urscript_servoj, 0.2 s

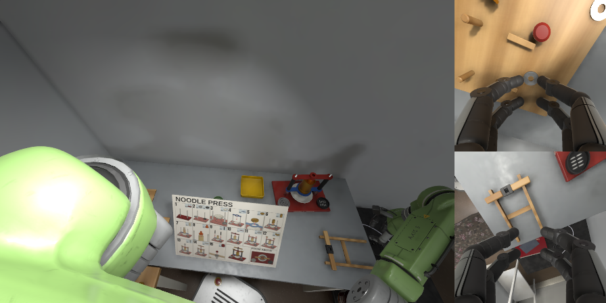R joints 21 0 57 52 126 140 107, 511 -359 190, 0 0 -100, 100 -2 0, 31, tips 18 -24 147, 18 23 147, -18 23 147, -18 -23 146. L joints 85 24 25 30 25 -92 -13, 120 717 24, -3 4 -100, -71 -70 0, 18, tips 18 17 147, 18 -17 147, -18 -17 146, -18 18 146. Torso joints 821. Base. Head 28 50. Camera 100 38 864, 56 30 -77, 47 -88 0
servoj([0.3626, -0.0074, 1.0027, 0.9015, 2.2072, 2.4353, 1.8597]) # right
rq_move(193) # right
set_thumb([0.018, -0.024, 0.147]) # right
set_index([0.018, 0.023, 0.147]) # right
set_middle([-0.018, 0.023, 0.147]) # right
set_ring([-0.018, -0.023, 0.146]) # right
servoj([1.4812, 0.4185, 0.4394, 0.5150, 0.4415, -1.5977, -0.2231]) # left
rq_move(218) # left
set_thumb([0.018, 0.017, 0.147]) # left
set_index([0.018, -0.017, 0.147]) # left
set_middle([-0.018, -0.017, 0.146]) # left
set_ring([-0.018, 0.018, 0.146]) # left
set_torso([0.821])
set_base([0.000, 0.000, 0.0000])
set_head([0.4876, 0.8755])

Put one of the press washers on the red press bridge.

servoj([0.3614, -0.0071, 1.0028, 0.9012, 2.2063, 2.4357, 1.8604]) # right
set_index([0.018, 0.024, 0.147]) # right
set_middle([-0.018, 0.023, 0.146]) # right
set_ring([-0.018, -0.024, 0.146]) # right
servoj([1.4802, 0.4184, 0.4351, 0.5144, 0.4385, -1.5901, -0.2243]) # left
rq_move(216) # left
set_thumb([0.018, 0.017, 0.146]) # left
set_index([0.018, -0.018, 0.147]) # left
set_middle([-0.018, -0.017, 0.147]) # left
set_ring([-0.018, 0.017, 0.147]) # left
set_base([0.000, 0.000, 0.0002])
set_head([0.4855, 0.8746])
